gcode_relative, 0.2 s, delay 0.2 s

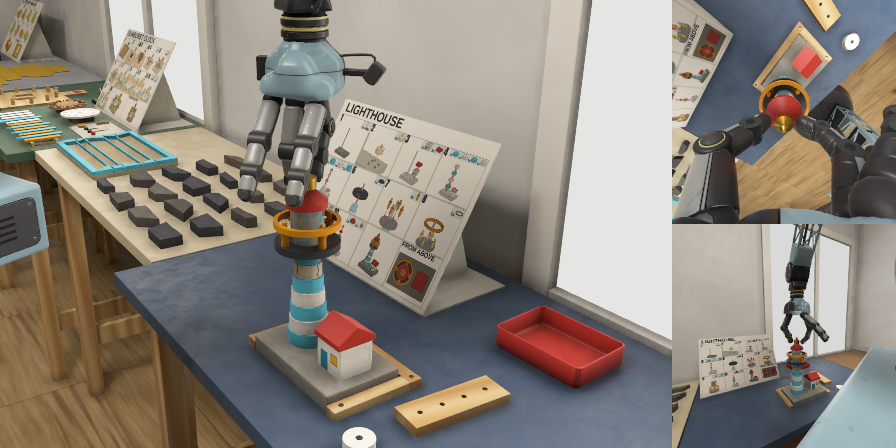R 465 -275 279, 1 0 -100, -96 -28 -1, 33, tips 0 -29 175, 30 124 157, 0 27 178, -30 124 157. Camera -281 -840 576, 76 53 -37, 57 -82 0

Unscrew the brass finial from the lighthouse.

G91 G1 X0.1 Y-0.5 Z0.0 A-0.3 B0.4 C-6.7 S24.2
M100 (thumb) 0.0 1.0 0.0
M100 (middle) 0.0 -2.0 0.0
